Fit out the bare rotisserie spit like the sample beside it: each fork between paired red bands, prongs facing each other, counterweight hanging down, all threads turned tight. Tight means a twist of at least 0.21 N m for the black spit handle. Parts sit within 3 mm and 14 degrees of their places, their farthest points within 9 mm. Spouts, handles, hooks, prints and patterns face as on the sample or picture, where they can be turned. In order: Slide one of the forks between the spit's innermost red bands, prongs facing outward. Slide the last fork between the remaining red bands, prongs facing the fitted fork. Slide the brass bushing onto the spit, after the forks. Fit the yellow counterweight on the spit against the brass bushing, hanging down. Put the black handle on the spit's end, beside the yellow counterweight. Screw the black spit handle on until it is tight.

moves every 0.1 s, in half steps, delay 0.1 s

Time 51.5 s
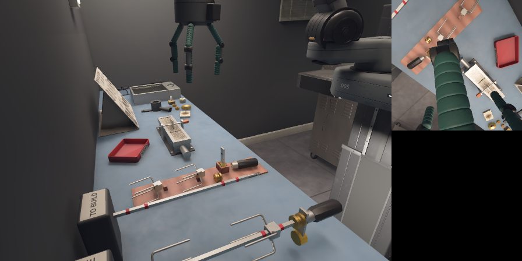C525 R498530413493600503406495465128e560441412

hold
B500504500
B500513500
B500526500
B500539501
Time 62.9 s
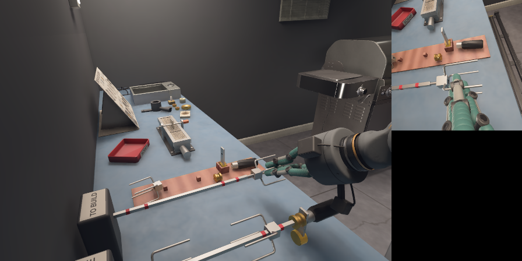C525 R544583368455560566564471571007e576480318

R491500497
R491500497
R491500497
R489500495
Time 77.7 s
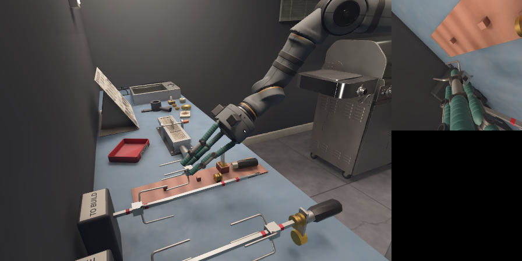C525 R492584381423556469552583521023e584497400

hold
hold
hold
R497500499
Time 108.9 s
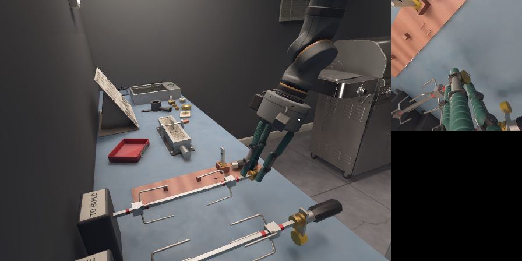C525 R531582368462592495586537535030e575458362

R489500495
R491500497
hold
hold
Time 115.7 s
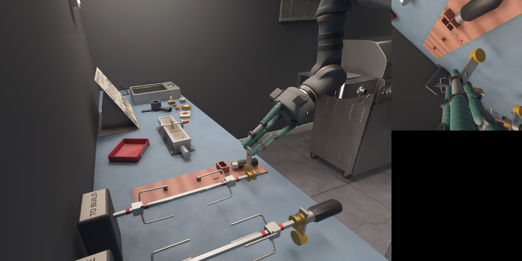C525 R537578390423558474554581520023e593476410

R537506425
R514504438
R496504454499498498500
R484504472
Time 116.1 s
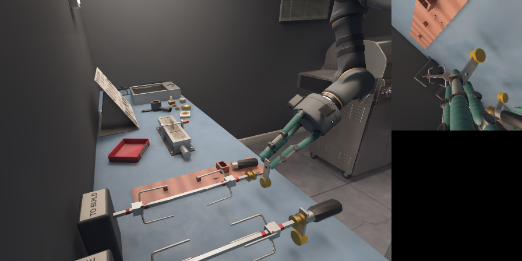C525 R544579375423558473554581520023e598479408

R478502485
R484498494
hold
hold
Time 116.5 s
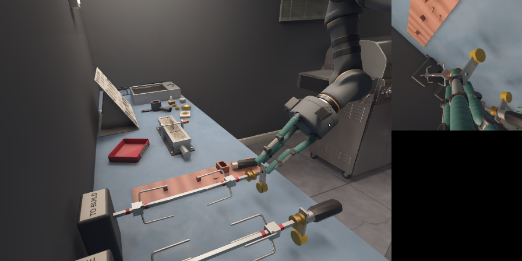C525 R540579372424558473555581520023e593479404

hold
Re510492467
Re508492468
hold
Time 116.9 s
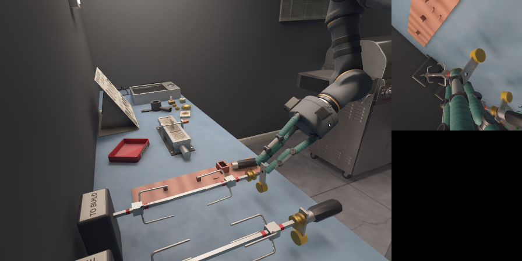C525 R540579372423558472555581520023e593479403

hold
Re506494480
Re506494480
R500500500
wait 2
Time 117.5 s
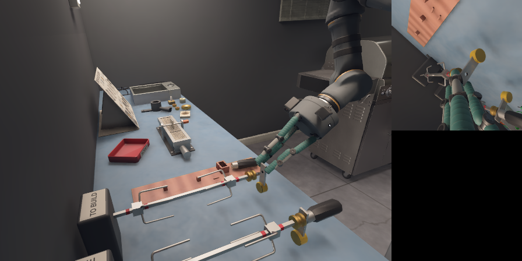C525 R540579372423558473555581520023e594478403

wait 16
R497500499
R493502497502500499500
R491502497
R489500495502500499500
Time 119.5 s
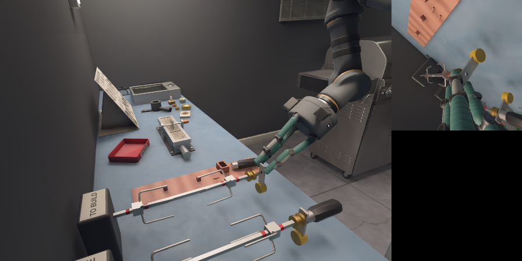C525 R539579372424559473555581521023e593478402

R489500495501502497500
R491500497502504496500
R492498496502506496500
R491498494502506496500
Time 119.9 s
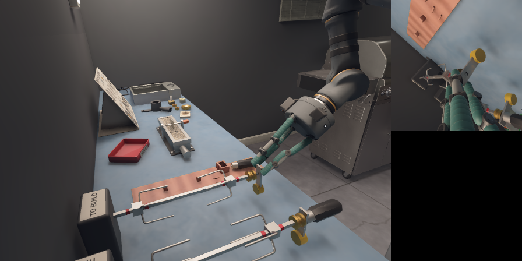C525 R537579371425561475557579521023e590477399

R491498497502504496500
R491500497502504496500
R491500497501502497500
R492500496498498501500
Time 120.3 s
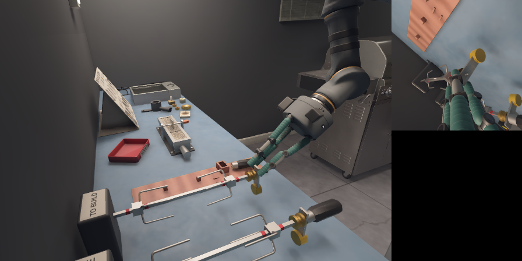C525 R535579370426563479560577520023e587475394

R494500499499494506500
R498500501497492509500
R498498501497494507500
R500500500
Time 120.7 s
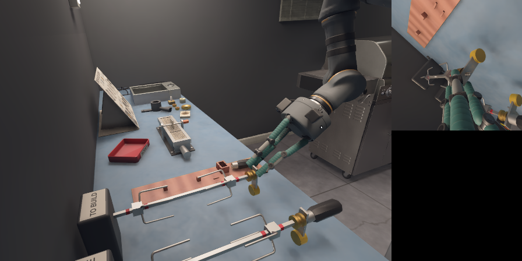C525 R534579370424560474556580521023e586477396

Re522496464
Re522498464
hold
hold
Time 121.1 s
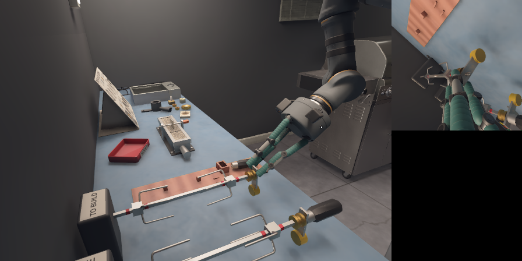C525 R534579370424560474556580521023e587477397

hold
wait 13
R500500500500500500513
hold
hold
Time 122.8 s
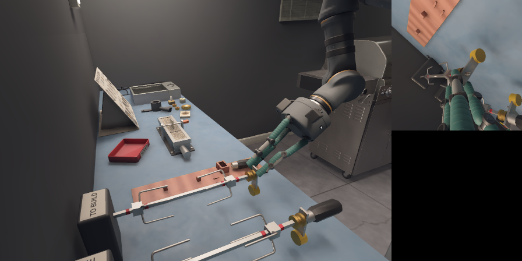C525 R534579370424560474556580521025e587477397

hold
hold
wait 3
R507494503
R517486508500500500510e524490504
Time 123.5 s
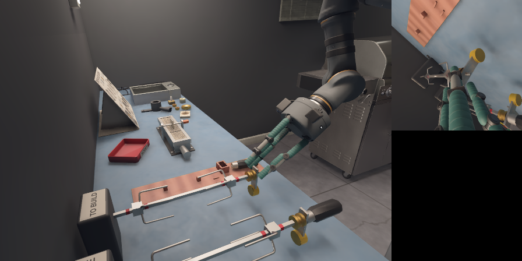C525 R534579370424560474556580521036e587477397

R530478516e544480502
R539478527498502501500
R536498551500504500500
R526522576500508500500
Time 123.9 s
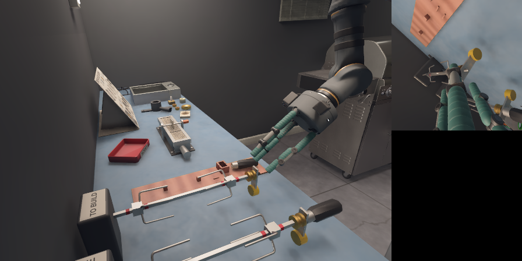C525 R540575373424559474556580520046e594473399

R516538590499510498500
R514542591499510498500
R516540590499512498500
R516538583499512498500
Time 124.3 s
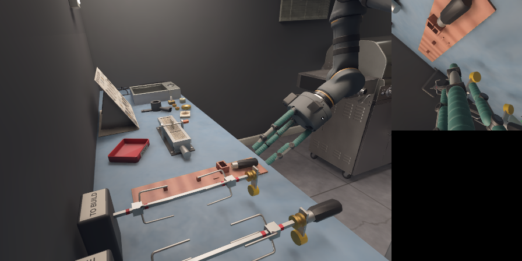C525 R545582391423560479558580516047e602480411

R513534571502510499500
R510528558502508499500
R506518542502506499500
R504512528502504499500
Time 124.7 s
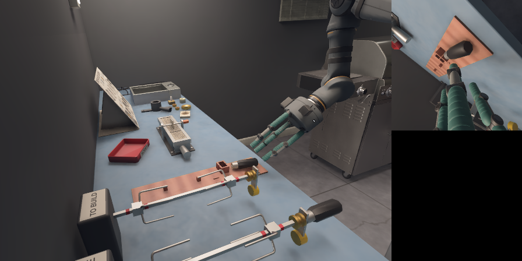C525 R547590407422560484559580512046e606487420

R503506515
hold
Re505500475
hold
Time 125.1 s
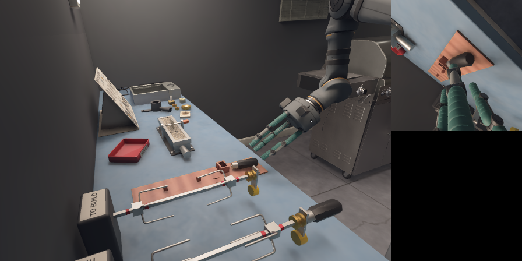C525 R548591411422560486559580511046e606488422

R501500497
hold
hold
R492506503
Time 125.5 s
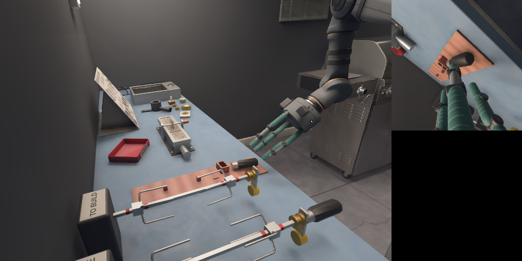C525 R548591411422560486559580511046e607488420

R485514503
R473524503
R467530505
R467530505
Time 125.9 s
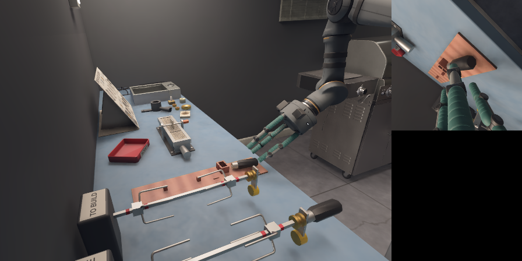C525 R545594411422560486559580511046e604491420

R473526503
R478522500
R482516498500502500460
R489510498500500500460
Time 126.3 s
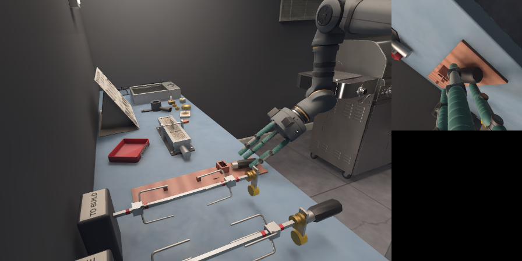C525 R539600412422560486559580511046e598497420

R494506499500500500460
R498504501500500500461
Re500500486
hold
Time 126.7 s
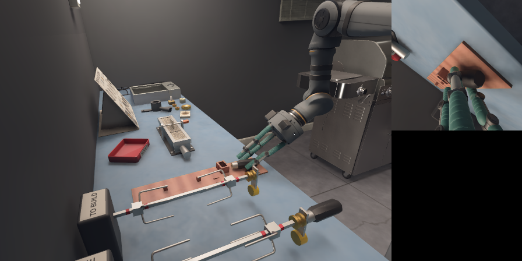C525 R537601412421560486559580511034e596498420

hold
hold
hold
hold
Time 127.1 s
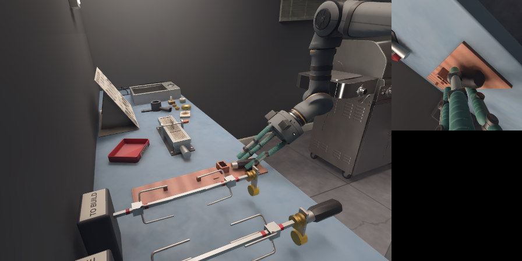C525 R537601412421560486559580511033e596499419

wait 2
R502490499
R504476499
R512460490500498500500
R521452474498494501500e521452484
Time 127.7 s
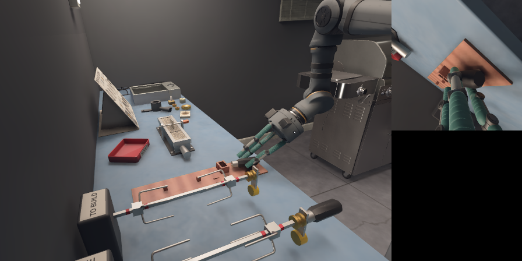C525 R537599412422561486559580511033e597496418

R533454448498490501500
R542462422498484501500
R547466412500482500500
R547466412498482501500
